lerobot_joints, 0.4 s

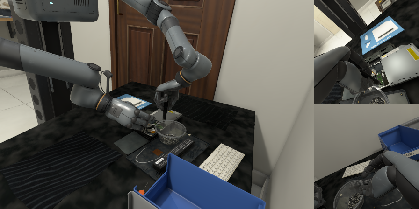R joints 36 48 -73 101 152 32 -17, 545 -20 634, 30 81 -50, 94 -35 1, 8, tips 17 29 123, 25 64 125, 6 44 75, -13 40 67. L joints 61 28 -74 57 103 -94 -131, 523 128 615, 0 -2 -100, 98 20 0, 8, tips 17 -34 123, 25 -58 124, 6 -59 124, -14 -43 56. Torso joints 526. Base. Camera 883 -468 960, -50 74 -44, 81 59 7
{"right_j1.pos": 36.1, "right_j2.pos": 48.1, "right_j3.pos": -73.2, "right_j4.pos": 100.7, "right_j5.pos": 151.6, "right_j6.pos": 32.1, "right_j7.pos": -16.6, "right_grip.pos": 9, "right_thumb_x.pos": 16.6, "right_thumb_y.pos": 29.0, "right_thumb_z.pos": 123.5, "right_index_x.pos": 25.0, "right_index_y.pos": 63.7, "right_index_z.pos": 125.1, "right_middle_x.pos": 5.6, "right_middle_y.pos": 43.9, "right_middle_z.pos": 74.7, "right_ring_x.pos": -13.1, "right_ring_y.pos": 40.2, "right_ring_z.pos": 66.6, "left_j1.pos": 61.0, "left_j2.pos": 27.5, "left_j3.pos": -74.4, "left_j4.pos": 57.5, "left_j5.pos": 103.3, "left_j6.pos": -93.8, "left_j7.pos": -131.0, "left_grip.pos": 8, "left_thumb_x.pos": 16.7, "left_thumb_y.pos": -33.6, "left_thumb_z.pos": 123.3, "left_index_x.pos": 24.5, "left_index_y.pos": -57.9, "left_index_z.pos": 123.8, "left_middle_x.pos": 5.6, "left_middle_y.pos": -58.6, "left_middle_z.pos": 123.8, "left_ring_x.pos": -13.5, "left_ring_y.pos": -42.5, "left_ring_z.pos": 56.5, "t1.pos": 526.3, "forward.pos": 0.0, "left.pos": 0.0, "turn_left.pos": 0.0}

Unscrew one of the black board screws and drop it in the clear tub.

{"right_j1.pos": 36.1, "right_j2.pos": 48.1, "right_j3.pos": -73.2, "right_j4.pos": 100.7, "right_j5.pos": 151.5, "right_j6.pos": 32.1, "right_j7.pos": -16.5, "right_grip.pos": 9, "right_thumb_x.pos": 17.3, "right_thumb_y.pos": 29.1, "right_thumb_z.pos": 123.5, "right_index_x.pos": 25.1, "right_index_y.pos": 64.1, "right_index_z.pos": 125.0, "right_middle_x.pos": 5.6, "right_middle_y.pos": 43.9, "right_middle_z.pos": 73.9, "right_ring_x.pos": -13.1, "right_ring_y.pos": 40.2, "right_ring_z.pos": 66.3, "left_j1.pos": 51.6, "left_j2.pos": 43.7, "left_j3.pos": -67.7, "left_j4.pos": 77.3, "left_j5.pos": 107.8, "left_j6.pos": -68.4, "left_j7.pos": -90.7, "left_grip.pos": 0, "left_thumb_x.pos": 23.1, "left_thumb_y.pos": -70.6, "left_thumb_z.pos": 105.2, "left_index_x.pos": 22.5, "left_index_y.pos": -37.7, "left_index_z.pos": 113.8, "left_middle_x.pos": 5.6, "left_middle_y.pos": -40.1, "left_middle_z.pos": 113.1, "left_ring_x.pos": -13.4, "left_ring_y.pos": -42.4, "left_ring_z.pos": 56.6, "t1.pos": 526.3, "forward.pos": 0.0, "left.pos": 0.1, "turn_left.pos": 0.0}
